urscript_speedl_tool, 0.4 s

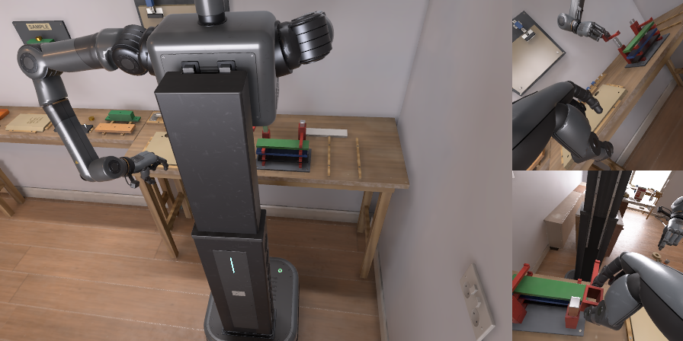R -56 762 1152, 36 93 -9, -42 7 -90, 15, tips 17 21 124, 25 62 125, 6 45 63, -14 43 56. L -416 829 891, 11 95 29, -51 30 -81, 32, tips 17 -13 123, 26 -79 125, 6 -44 75, -13 -40 67. Base. Camera 1772, -5 68 73, 100 7 0

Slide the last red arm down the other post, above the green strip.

speedl(in_tool([0.012, -0.001, 0.007, 0.00, 0.00, -0.06]), a=5) # right
rq_move(255) # right
set_thumb([0.000, 0.000, 0.000]) # right
set_index([0.000, 0.000, 0.000]) # right
set_middle([0.000, 0.000, 0.000]) # right
set_ring([0.000, 0.000, 0.000]) # right
speedl(in_tool([0.000, 0.000, 0.000, 0.00, 0.00, 0.00]), a=5) # left
rq_move(171) # left
set_thumb([0.000, 0.000, 0.000]) # left
set_index([0.000, 0.000, 0.000]) # left
set_middle([0.000, 0.000, 0.000]) # left
set_ring([0.000, 0.000, 0.000]) # left
set_base([0.000, 0.000, 0.000])
